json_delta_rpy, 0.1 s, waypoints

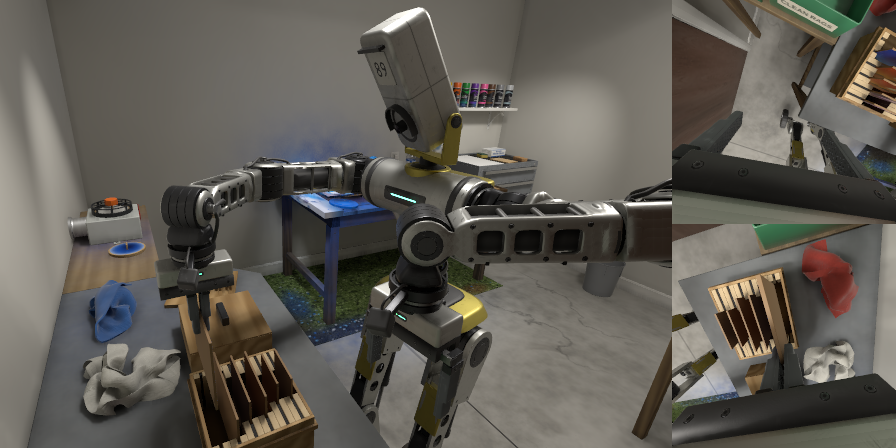R 568 -24 259, -1 0 -100, 98 -17 -1, 4. L 400 280 280, 0 0 -100, 0 -100 0, 110. Base. Camera 737 530 650, -59 -72 -35, -78 62 4

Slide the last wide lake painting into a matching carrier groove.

{"right": {"position": {"x": 3.2, "y": 17.5, "z": -47.0}, "rotation": {"roll": 0.3, "pitch": -0.2, "yaw": 0.3}, "grip": 0.00}, "left": {"position": {"x": 0.0, "y": -0.7, "z": 0.3}}, "base": {"forward": 0.1, "left": 0.0, "turn_left": 0.0}}
